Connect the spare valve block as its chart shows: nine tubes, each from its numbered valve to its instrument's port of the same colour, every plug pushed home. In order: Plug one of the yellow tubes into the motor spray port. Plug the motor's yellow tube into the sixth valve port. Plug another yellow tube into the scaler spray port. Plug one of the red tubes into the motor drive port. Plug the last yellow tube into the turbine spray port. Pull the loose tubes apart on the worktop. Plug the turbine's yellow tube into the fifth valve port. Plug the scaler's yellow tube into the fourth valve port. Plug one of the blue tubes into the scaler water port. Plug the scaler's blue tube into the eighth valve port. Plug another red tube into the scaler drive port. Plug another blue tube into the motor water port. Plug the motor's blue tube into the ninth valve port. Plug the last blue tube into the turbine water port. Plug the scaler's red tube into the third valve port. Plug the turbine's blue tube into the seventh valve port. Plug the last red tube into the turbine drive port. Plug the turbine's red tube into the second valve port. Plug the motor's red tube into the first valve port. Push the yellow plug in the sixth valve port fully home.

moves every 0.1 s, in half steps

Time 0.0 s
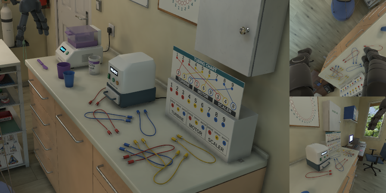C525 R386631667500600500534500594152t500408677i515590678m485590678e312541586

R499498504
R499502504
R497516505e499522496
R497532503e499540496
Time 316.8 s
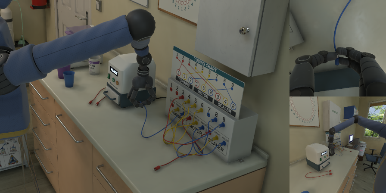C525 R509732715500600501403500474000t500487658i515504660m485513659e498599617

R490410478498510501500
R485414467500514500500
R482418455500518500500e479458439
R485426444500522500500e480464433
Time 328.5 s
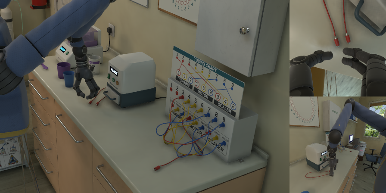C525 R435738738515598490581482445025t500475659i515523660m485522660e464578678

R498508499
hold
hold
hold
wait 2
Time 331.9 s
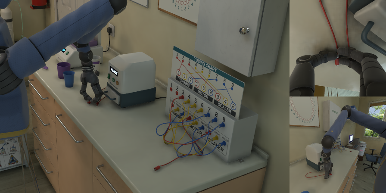C525 R441748748514598490581483444001t500488658i515508660m485514660e470592684

Rt500504498i500497498m500496498
hold
Rt500505497i500497498m500495498
R498494501i500496498
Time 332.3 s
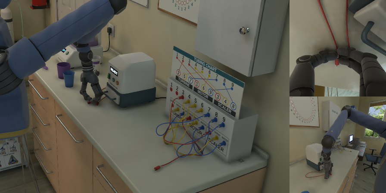C525 R441748748514598490581483444000t500488658i515507659m485514660e470592684

R498486501t500506497m500495498
R498472499i500496498m500495498
R498456499t500507496i500496498m500494497
R497438497500502500500t500507496i500495498
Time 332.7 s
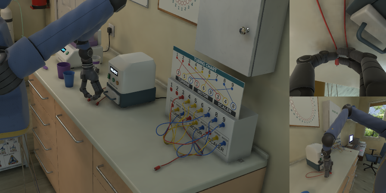C525 R441742748514598490581483444000t500489658i515506659m485514660e469588681

R496428493500504500500i500495497m500493497
R488434480500510500500t500508495i500494497
R476446467501518502500m500492497
R467466449499526502500t500509494m500492496e511482464
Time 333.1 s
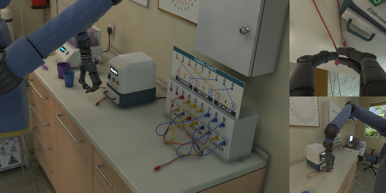C525 R439728743513599490576484437000t500489658i515506659m485514660e469580673

R458484431499532502500i500494496m500491496
R452496424501538502500t500510494i500493496
R453500420501542502500m500490496
R463502417499542502500t500511493m500490495
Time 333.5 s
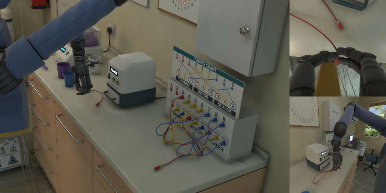C525 R430727727508599488556485418000t500489658i515505659m485514660e474579664

R477502415499540502500i500492495m500489495e536510442
R500502415499538502500t500512493m500489494e538508427
R518500416501538502500t500512492i500491495m500488494e542510410
R533500416501538502500t500513492e544512395
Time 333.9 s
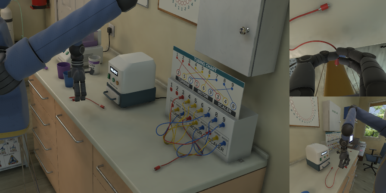C525 R429727708503599487530487405000t500489659i515505659m485514660e482581648

R543498416501536502500t500513491i500491494e538512388
R548498416499536502500t500514491i500491494m500487493e534512383
R546498417501536502500e526512377
R546500417500536500500e521512374
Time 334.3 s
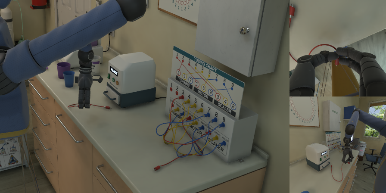C525 R440727689498599488503488401000t500490659i515504659m485514660e490583622

R546498417500536500500e513514374
R548498416500536500500e508514369
R548498416500536500500e501516367
R548496418499536498500e493518369
